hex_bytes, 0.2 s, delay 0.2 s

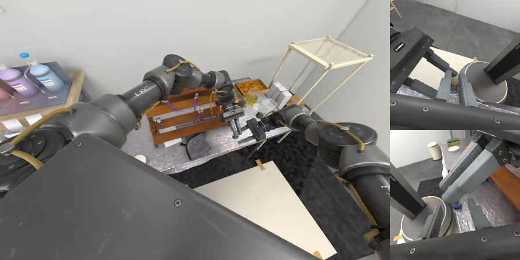R 226 587 358, -86 47 -21, -23 0 97, 48. L 214 546 359, 33 57 -75, -92 0 -40, 15. Camera 695, 0 82 57, 100 0 0

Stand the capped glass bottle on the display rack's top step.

7B57977406778008DB90483A7925CF95D7F570FFF2
